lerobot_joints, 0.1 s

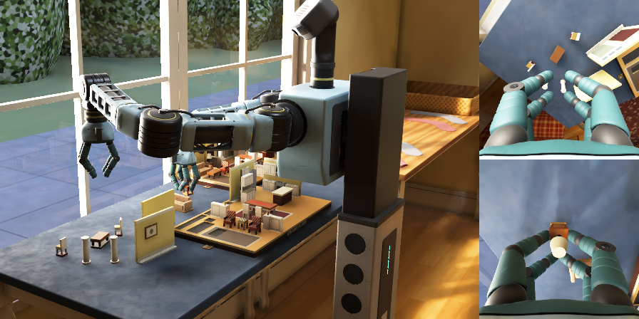R joints 79 12 -89 60 -99 83 61, 565 -61 29, 0 0 -100, -98 22 0, 21, tips 19 -19 131, 19 18 131, -19 7 127, -19 -9 128. L joints 95 64 -82 87 -88 102 -107, 501 381 200, 0 0 -100, -64 -77 0, 16, tips 19 16 131, 19 -16 131, -19 -16 131, -19 16 131. Torso joints 649. Base. Camera -652 1514 671, 52 -81 -27, -84 -54 1
{"right_j1.pos": 78.9, "right_j2.pos": 12.4, "right_j3.pos": -89.2, "right_j4.pos": 60.1, "right_j5.pos": -99.0, "right_j6.pos": 83.1, "right_j7.pos": 60.7, "right_grip.pos": 19, "right_thumb_x.pos": 18.6, "right_thumb_y.pos": -18.9, "right_thumb_z.pos": 130.8, "right_index_x.pos": 18.6, "right_index_y.pos": 18.3, "right_index_z.pos": 131.4, "right_middle_x.pos": -18.6, "right_middle_y.pos": 6.7, "right_middle_z.pos": 127.3, "right_ring_x.pos": -18.6, "right_ring_y.pos": -8.6, "right_ring_z.pos": 127.6, "left_j1.pos": 94.8, "left_j2.pos": 64.3, "left_j3.pos": -82.4, "left_j4.pos": 87.1, "left_j5.pos": -88.4, "left_j6.pos": 102.1, "left_j7.pos": -106.8, "left_grip.pos": 14, "left_thumb_x.pos": 18.9, "left_thumb_y.pos": 16.1, "left_thumb_z.pos": 130.9, "left_index_x.pos": 18.6, "left_index_y.pos": -16.0, "left_index_z.pos": 131.1, "left_middle_x.pos": -18.6, "left_middle_y.pos": -16.0, "left_middle_z.pos": 130.9, "left_ring_x.pos": -18.6, "left_ring_y.pos": 16.0, "left_ring_z.pos": 130.9, "t1.pos": 648.6, "forward.pos": 0.0, "left.pos": 0.0, "turn_left.pos": 0.0}

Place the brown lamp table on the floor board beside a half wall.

{"right_j1.pos": 81.2, "right_j2.pos": 13.7, "right_j3.pos": -88.5, "right_j4.pos": 71.7, "right_j5.pos": -98.3, "right_j6.pos": 86.6, "right_j7.pos": 68.6, "right_grip.pos": 5, "right_thumb_x.pos": 18.6, "right_thumb_y.pos": -11.3, "right_thumb_z.pos": 128.4, "right_index_x.pos": 18.6, "right_index_y.pos": 5.6, "right_index_z.pos": 126.9, "right_middle_x.pos": -18.6, "right_middle_y.pos": 6.6, "right_middle_z.pos": 127.0, "right_ring_x.pos": -18.6, "right_ring_y.pos": -8.4, "right_ring_z.pos": 127.5, "left_j1.pos": 94.8, "left_j2.pos": 64.4, "left_j3.pos": -82.3, "left_j4.pos": 87.2, "left_j5.pos": -88.4, "left_j6.pos": 102.1, "left_j7.pos": -106.8, "left_grip.pos": 14, "left_thumb_x.pos": 18.9, "left_thumb_y.pos": 16.2, "left_thumb_z.pos": 130.9, "left_index_x.pos": 18.6, "left_index_y.pos": -15.9, "left_index_z.pos": 131.0, "left_middle_x.pos": -18.6, "left_middle_y.pos": -16.1, "left_middle_z.pos": 130.8, "left_ring_x.pos": -18.6, "left_ring_y.pos": 16.0, "left_ring_z.pos": 130.9, "t1.pos": 648.6, "forward.pos": -0.1, "left.pos": -0.1, "turn_left.pos": 0.0}
